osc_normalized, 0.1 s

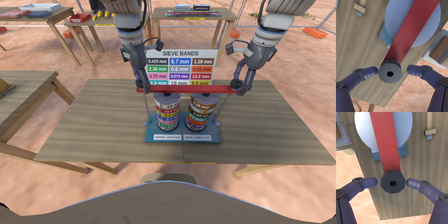R 418 -242 276, 0 0 -100, 98 -22 0, 48, tips 0 -33 131, 0 32 133. L 417 99 277, 0 1 -100, -87 -50 -1, 49, tips 0 34 132, 0 -32 132. Base. Camera 98 -1 548, 59 1 -80, 2 -100 0

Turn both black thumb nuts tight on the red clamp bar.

[-0.002, -0.006, 0.060, -0.001, 0.001, 0.013, 0.10, 0.000, 0.013, -0.006, 0.000, 0.000, 0.000, 0.004, 0.010, 0.055, -0.002, 0.001, 0.010, 0.07, 0.000, 0.000, 0.000, 0.000, 0.016, -0.002, 0.000, 0.000, 0.002]
